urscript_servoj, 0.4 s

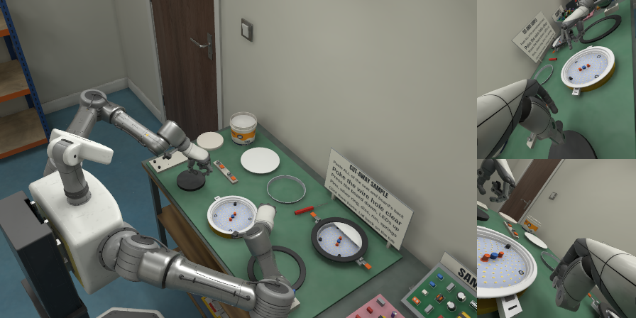R joints 56 73 -87 111 -39 -22 121, 635 -187 73, 44 29 -85, 71 46 53, 0, tips 22 47 87, 19 51 134, 7 47 81, -11 44 71. L joints 68 66 -76 130 55 -52 39, 577 140 105, 4 6 -100, -67 74 2, 7, tips 17 -34 122, 18 -68 124, 7 -47 80, -11 -44 71. Torso joints 660. Base. Camera -202 -1000 1402, 49 57 -66, 76 -65 0
servoj([0.9737, 1.2677, -1.5212, 1.9363, -0.6843, -0.3804, 2.1137]) # right
rq_move(255) # right
set_thumb([0.022, 0.047, 0.087]) # right
set_index([0.019, 0.051, 0.134]) # right
set_middle([0.007, 0.047, 0.081]) # right
set_ring([-0.011, 0.044, 0.071]) # right
servoj([1.1809, 1.1579, -1.3217, 2.2609, 0.9574, -0.9074, 0.6812]) # left
rq_move(237) # left
set_thumb([0.017, -0.034, 0.122]) # left
set_index([0.018, -0.068, 0.124]) # left
set_middle([0.007, -0.047, 0.080]) # left
set_ring([-0.011, -0.044, 0.071]) # left
set_torso([0.660])
set_base([0.000, 0.000, 0.0000])

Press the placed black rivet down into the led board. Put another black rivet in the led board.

servoj([1.1954, 1.2128, -1.7442, 2.0205, -0.4146, -0.4986, 1.9723]) # right
set_thumb([0.023, 0.047, 0.086]) # right
set_index([0.019, 0.052, 0.134]) # right
servoj([1.1405, 1.4425, -1.3585, 2.2066, 1.3167, -0.6514, 0.2011]) # left
rq_move(238) # left
set_middle([0.007, -0.047, 0.079]) # left
set_ring([-0.011, -0.043, 0.071]) # left
set_torso([0.661])
set_base([0.000, 0.000, 0.0003])
